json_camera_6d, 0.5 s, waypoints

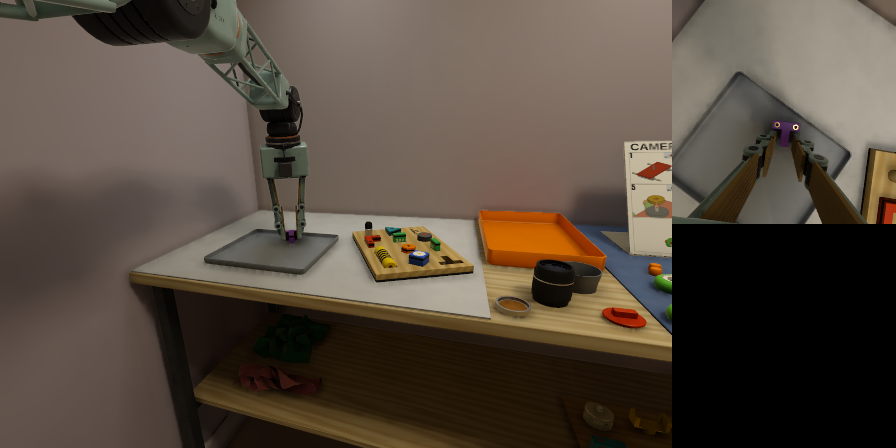R -129 17 960, 3 92 38, 99 -8 13, 32. Base. Camera 327, -4 -96 -29
{"arm": {"position": [-0.129, 0.017, 0.960], "rotation": [-0.150, -0.371, 0.916, 0.988, -0.083, 0.128], "gripper": 0.032}, "base": [0.000, 0.000, 0.000]}

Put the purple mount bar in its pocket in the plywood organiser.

{"arm": {"position": [-0.129, 0.017, 0.960], "rotation": [-0.150, -0.371, 0.916, 0.988, -0.083, 0.128], "gripper": 0.011}, "base": [0.000, 0.000, 0.000]}
